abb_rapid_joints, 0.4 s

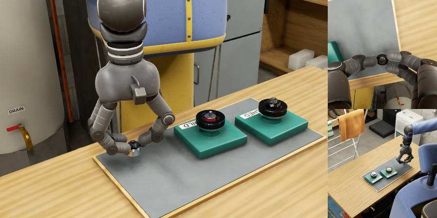R joints 120 39 -122 118 -69 14 -107, 677 -209 57, 1 0 -100, 4 -100 0, 17, tips 0 -22 159, 15 17 160, -15 18 160. Torso joints 579. Camera 1311 -288 494, -85 19 -49, 23 97 -3
MoveAbsJ [120.0,38.9,-122.0,118.2,-68.6,14.0,-106.9], vmax, fine, tool0;
g_MoveTo 17.3;
Set_thumb [0.0,-22.1,159.0];
Set_index [15.2,17.4,160.4];
Set_middle [-15.2,17.8,159.9];
Set_torso [579.5];

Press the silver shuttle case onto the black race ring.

MoveAbsJ [121.1,31.9,-117.5,119.4,-68.5,17.4,-97.9], vmax, fine, tool0;
g_MoveTo 2.7;
Set_thumb [0.0,-17.3,156.8];
Set_index [15.2,12.4,158.4];
Set_middle [-15.2,14.4,158.8];
